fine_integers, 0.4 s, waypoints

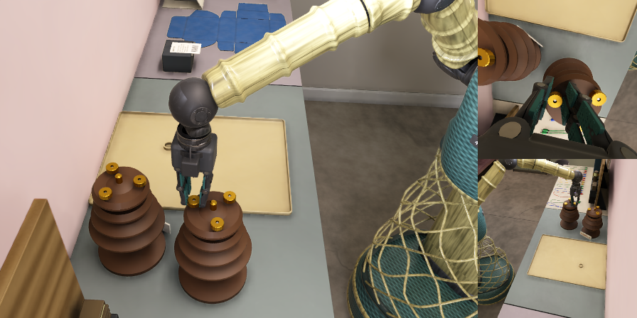R 928 -160 1065, 1 0 -100, -80 60 -1, 26. Base. Camera 1189 421 1765, -39 -62 -69, -87 49 5
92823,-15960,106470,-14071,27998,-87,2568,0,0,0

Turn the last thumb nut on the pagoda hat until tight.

92814,-15930,106441,-14669,27717,-91,4067,-2,3,0
